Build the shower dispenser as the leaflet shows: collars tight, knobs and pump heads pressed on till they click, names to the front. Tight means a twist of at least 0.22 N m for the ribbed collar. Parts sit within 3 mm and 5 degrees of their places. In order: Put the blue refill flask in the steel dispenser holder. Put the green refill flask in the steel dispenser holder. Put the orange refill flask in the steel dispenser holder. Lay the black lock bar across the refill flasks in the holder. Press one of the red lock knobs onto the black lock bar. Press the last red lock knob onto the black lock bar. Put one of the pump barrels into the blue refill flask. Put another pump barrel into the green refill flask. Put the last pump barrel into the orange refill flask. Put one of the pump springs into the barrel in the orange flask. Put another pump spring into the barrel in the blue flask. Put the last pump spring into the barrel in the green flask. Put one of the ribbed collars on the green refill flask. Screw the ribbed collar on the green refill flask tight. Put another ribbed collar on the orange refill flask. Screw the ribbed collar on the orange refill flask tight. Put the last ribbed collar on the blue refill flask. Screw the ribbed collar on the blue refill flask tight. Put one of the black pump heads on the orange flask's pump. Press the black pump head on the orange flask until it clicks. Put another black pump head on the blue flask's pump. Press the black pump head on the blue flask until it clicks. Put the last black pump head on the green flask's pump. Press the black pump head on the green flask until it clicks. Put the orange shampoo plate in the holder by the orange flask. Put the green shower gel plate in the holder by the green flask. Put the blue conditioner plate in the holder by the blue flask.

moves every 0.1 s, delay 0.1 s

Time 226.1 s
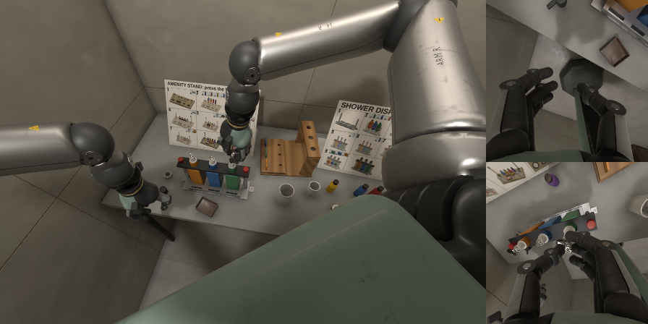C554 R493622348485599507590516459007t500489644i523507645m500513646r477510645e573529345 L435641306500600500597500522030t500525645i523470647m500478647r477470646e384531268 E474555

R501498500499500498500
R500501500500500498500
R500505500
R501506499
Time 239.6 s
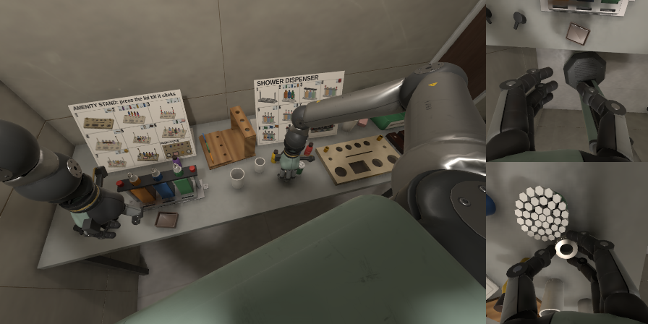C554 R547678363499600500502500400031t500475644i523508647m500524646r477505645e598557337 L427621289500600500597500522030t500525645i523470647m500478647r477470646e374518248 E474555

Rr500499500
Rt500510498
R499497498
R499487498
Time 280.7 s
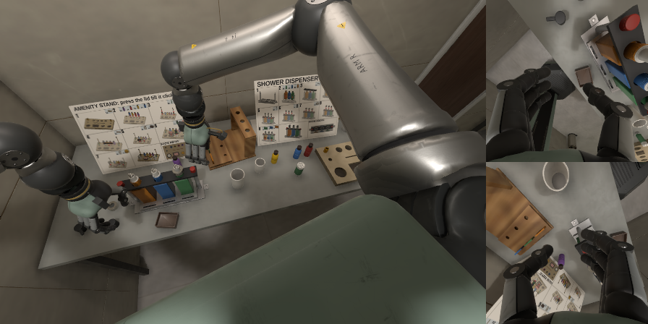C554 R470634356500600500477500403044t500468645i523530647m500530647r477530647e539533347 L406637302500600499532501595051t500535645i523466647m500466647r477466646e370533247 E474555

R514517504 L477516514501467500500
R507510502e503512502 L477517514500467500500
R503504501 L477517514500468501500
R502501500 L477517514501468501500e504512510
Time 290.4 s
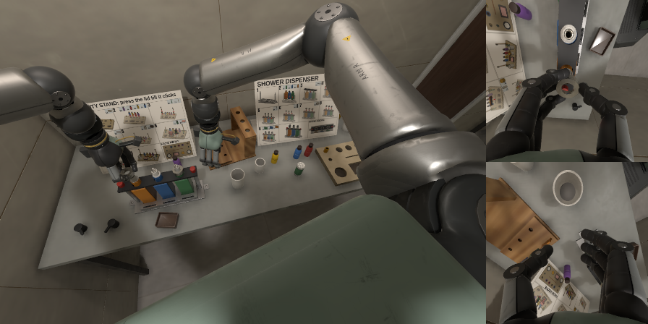C555 R475641359500600500477500403044t500468645i523530647m500530647r477530647e542537348 L409629333501600501526501403031t500526644i523495647m500478646r477493646e384530267 E474555

L500510503490500497500
L500512503487500497500
L501511502487500497500
L502508500492500498500
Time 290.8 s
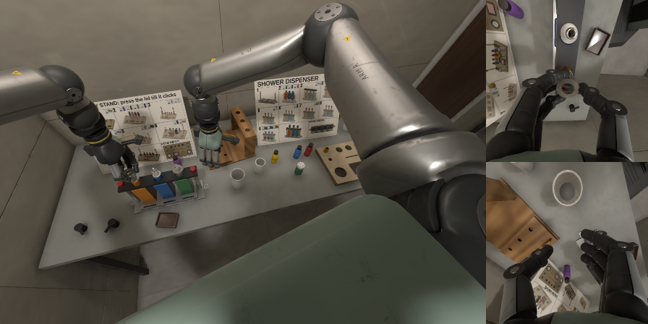C554 R475641359500600500477500403044t500468645i523530647m500530647r477530647e542537348 L408634334505599486525485404031t500526644i523495647m500478646r477493646e393534277 E474555

L501505499
L500503497i500507496m500509497
L500502496
L501502496
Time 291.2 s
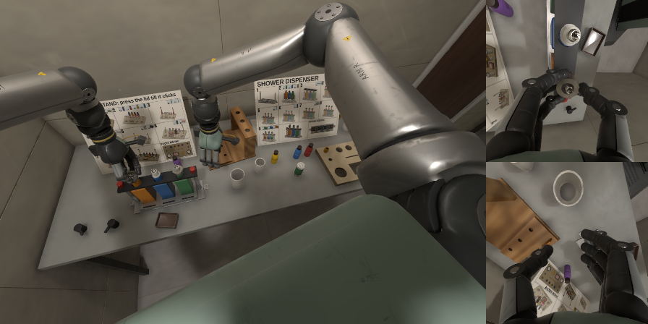C554 R475641359500600500477500403044t500468645i523530647m500530647r477530647e542537348 L409636334506598482525481405031t500526644i523495647m500478646r477493646e394536279 E474555

L501502497
L501500496501500500500
L501500495503500501500
L501500496507500502500
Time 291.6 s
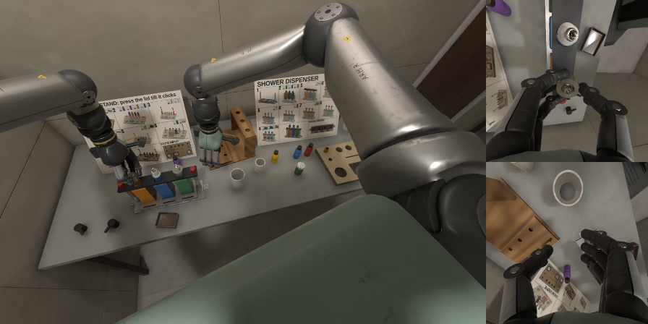C555 R475641359500600500477500403044t500468645i523530647m500530647r477530647e542537348 L409637333506598483525482405031t500526644i523495646m500478646r477493646e392536276 E474555

L500501498511500503500
L500501499512500503500
L501502500511500503500e487497486
L501503500507500501500
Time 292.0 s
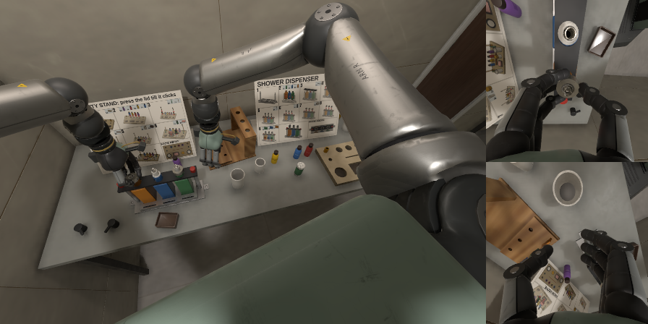C554 R475641359500600500477500403044t500468645i523530647m500530647r477530647e542537348 L409638333502600498526498403031t500526644i523495646m500478646r477493646e385535269 E474555

L501504499
hold
hold
L501500499
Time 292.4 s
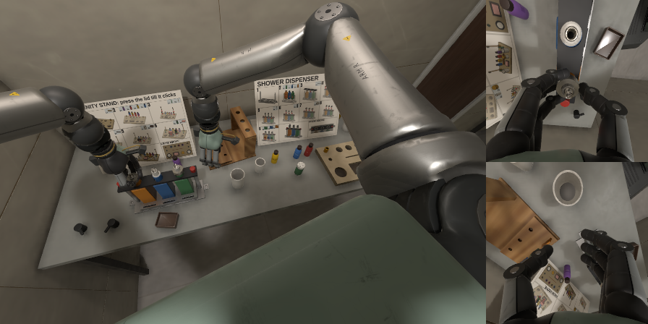C555 R475641359500600500477500403044t500468645i523530647m500530647r477530647e542537348 L409639333501600502526502403031t500526644i523495646m500478646r477493646e384535268 E474555

hold
L501500498500503501500t500489497i500505498m500507498r500505498
L501500498500522501500t500496499i500502499m500502499r500502499
L501500498499541501500t500501500i500499500m500499500r500499500
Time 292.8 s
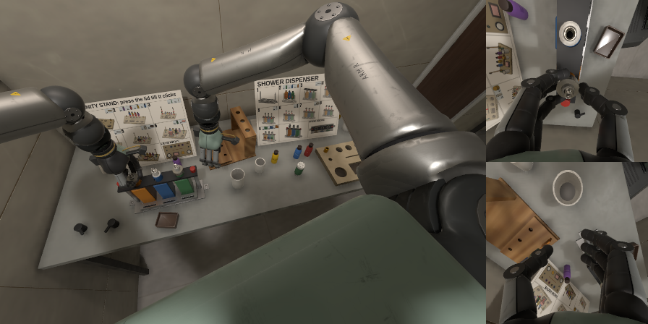C554 R475641359500600500477500403044t500468645i523530647m500530647r477530647e542537348 L409639333501600502512502401031t500526644i523494647m500477646r477492646e384535269 E474555

L501500498499550501500e509490507
L500500498499552501500t500501500i500499500m500499500r500499500
L500500498499553501500t500501500m500499500r500499500e506496505
L499500498499553501500i500499500m500499500r500498500
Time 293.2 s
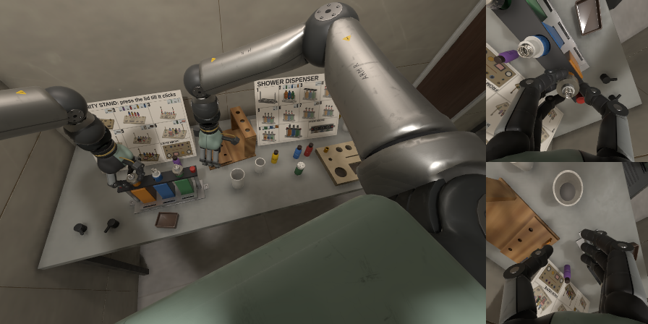C554 R475641359500600500477500403044t500468645i523530647m500530647r477530647e542537348 L409639333500600500439500421035t500528645i523492647m500476646r477492646e386530270 E474555

L499500499500552501500t500501500e503500503
L500499500500552500500r500497500e501503502
L500499499500552500500i500501499e501503502
L501499500500552500500m500501500r500499500
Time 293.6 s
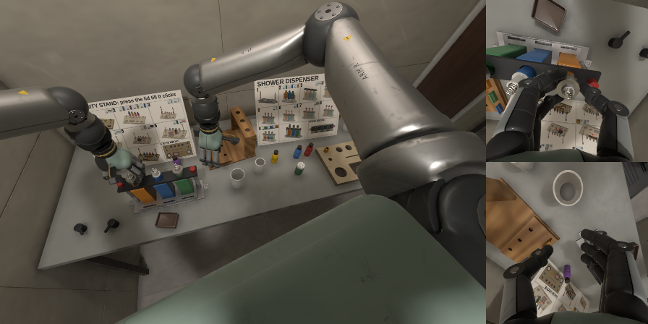C554 R475641359500600500477500403044t500468645i523530647m500530647r477530647e542537348 L408640333500600500401500487036t500529645i523491647m500475646r477489646e387530271 E474555

L501499500500552500500e503503504
L501498500500552501500m500502500
L500499499500552501500m500502500r500501500e502503503
L501499499500552500500m500503500e501504502
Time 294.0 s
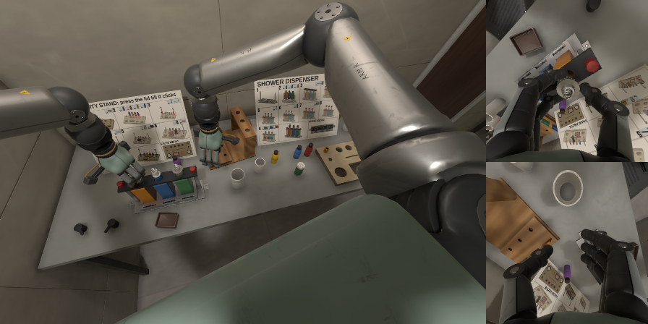C554 R475641359500600500477500403044t500468645i523530647m500530647r477530647e542537348 L409639333500600500420500561035t500529645i523492646m500476646r477489646e387530271 E474555

L501499499500552500500m500502500e501501501
L501498499500553500500t500499500e502500502
L501499499500553500500e503500503
L501500499500552500500e502503503
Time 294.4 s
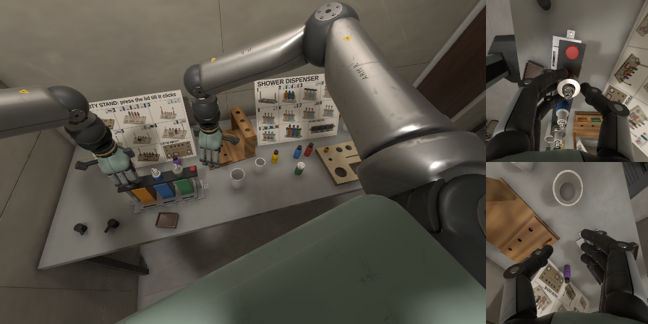C554 R475641359500600500477500403044t500468645i523530647m500530647r477530647e542537348 L409639333500600500488500599035t500530645i523492646m500477646r477490646e388530271 E474555

L501499499500551501500
L501499499500552501500i500501500e501503502
L502499499500552500500m500502499
L501500498500552500500t500498499e501503502
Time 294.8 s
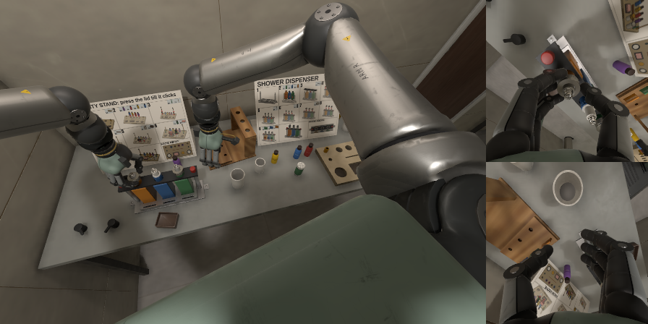C554 R475641359500600500477500403044t500468645i523530647m500530647r477530647e542537348 L409640333500600500553500585035t500530645i523491646m500477646r477490646e388530271 E474555

L501499498500552500500e501503502
L501500498500553500500e501504502
L501499499500553500500i500502499
L501499498500552500500m500502500
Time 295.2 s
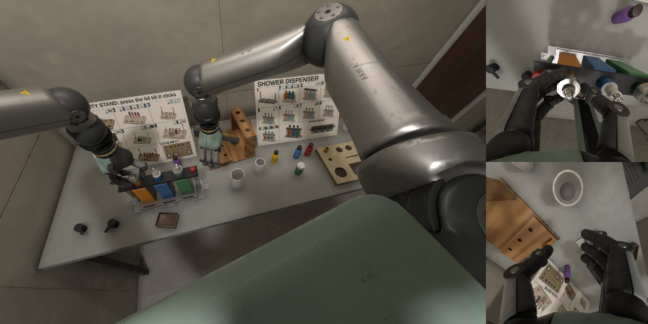C554 R475641359500600500477500403044t500468645i523530647m500530647r477530647e542537348 L409640333500600500599500512034t500529644i523491647m500478646r477490646e388529271 E474555

L502499498500551500500
L501499499500549500500i500503499m500503500
L501499499500531500500
L501499498500511500500
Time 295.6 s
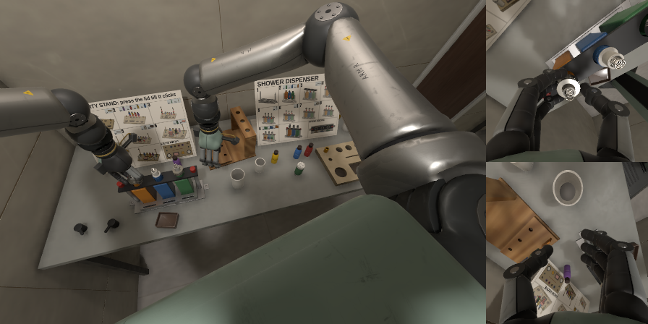C555 R475641359500600500477500403044t500468645i523530647m500530647r477530647e542537348 L409640333500600500587500450034t500529644i523491647m500478646r477490646e390525272 E474555

hold
Lm500503499
Lt500500501i500502499m500502499r500498500
Lt500505500i500495499m500497499r500493500
Lt500509501i500491499m500493500r500486501
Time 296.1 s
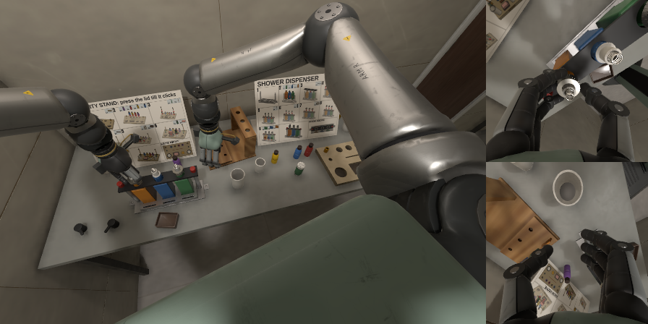C555 R475641359500600500477500403044t500468645i523530647m500530647r477530647e542537348 L409640332500600500586500448035t500530644i523490646m500477646r477488646e390525272 E474555

L501499499i500488499m500492500r500484501
Lt500504500i500482500r500487500
Li500486501r500492500
Lt500499500m500500501
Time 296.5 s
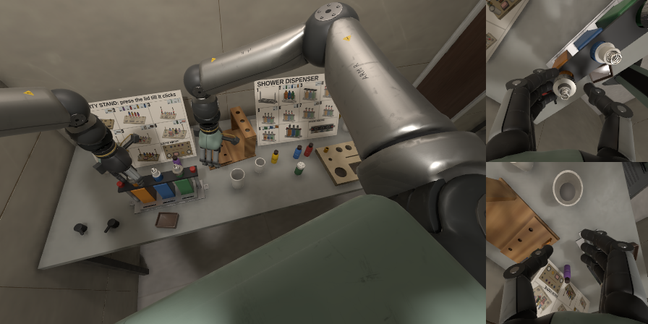C554 R475641359500600500477500403044t500468645i523530647m500530647r477530647e542537348 L409640332500600500586500448049t500536645i523474646m500469646r477472646e390525272 E474555

Lt500498500
L500499499500496501500t500497500i500499500
L500497499500477500500t500497500m500501500
L501495499500458500500t500496500
